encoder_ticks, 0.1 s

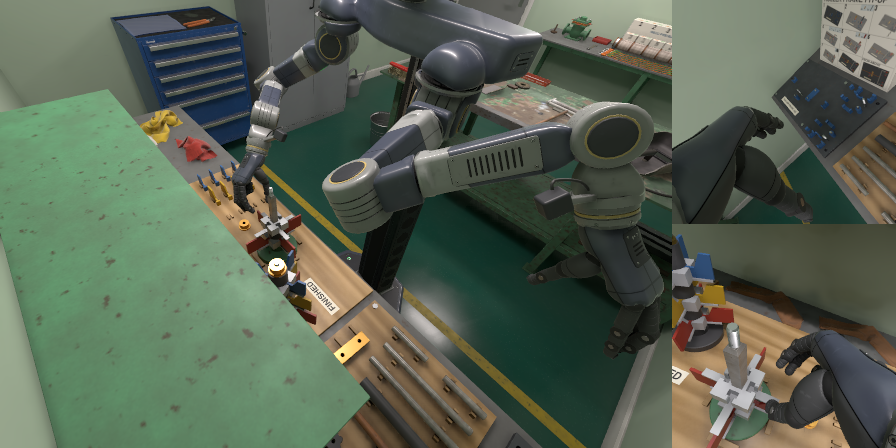R joints 52 51 -100 113 35 -57 61, 421 -15 176, -11 39 -91, 97 24 -2, 41, tips 15 18 125, 24 75 126, 6 74 126, -10 40 66, -21 39 60. L joints 28 86 57 105 -72 -93 -34, 179 621 422, 0 0 -100, 2 -100 0, 96, tips 15 12 123, 21 -106 124, 4 -106 125, -13 -107 122, -28 -104 102. Torso joints 731. Base. Camera 584 617 791, -38 -56 -74, -86 50 7
2634,2632,905,3330,2442,1401,2741,41,15,18,125,24,75,126,6,74,126,-10,40,66,-21,39,60,2364,3030,2699,3242,1233,989,1656,96,15,12,123,21,-106,124,4,-106,125,-13,-107,122,-28,-104,102,731,0,0,2048

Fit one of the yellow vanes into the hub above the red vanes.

2707,2695,901,3285,2592,1465,2609,27,15,27,125,24,69,126,6,67,126,-10,40,66,-21,39,60,2364,3031,2699,3243,1233,989,1655,96,15,12,123,21,-106,124,4,-106,125,-13,-107,122,-28,-104,102,731,0,0,2048
